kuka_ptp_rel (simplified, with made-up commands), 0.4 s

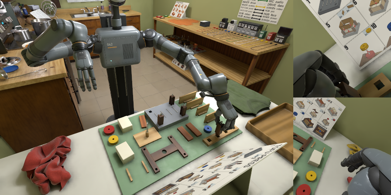R joints 50 77 -15 117 -105 94 -137, 494 -205 307, 0 0 -100, 100 0 0, 96, tips 17 -13 122, 29 106 123, 6 107 125, -18 107 121. L joints 59 50 -49 62 54 -58 34, 772 361 101, 0 0 -100, -99 -16 0, 17, tips 16 -27 124, 25 -60 125, 6 -61 124, -13 -40 59. Torso joints 619. Camera 1155 -154 672, -76 25 -60, 31 95 0

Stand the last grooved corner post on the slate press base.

R: PTP_REL {A1 0.11, A2 -0.08, A3 -0.09, A4 -0.03, A5 -0.05, A6 0.06, A7 0.02}
L: PTP_REL {A1 -1.56, A2 7.26, A3 4.38, A4 15.00, A5 5.87, A6 -5.30, A7 -5.46}
L: GRIP(1.7)
L: SET_thumb({thumb_x 0.7, thumb_y -0.8, thumb_z -1.0})
L: SET_ring({ring_x -0.1, ring_y -0.9, ring_z -1.2})
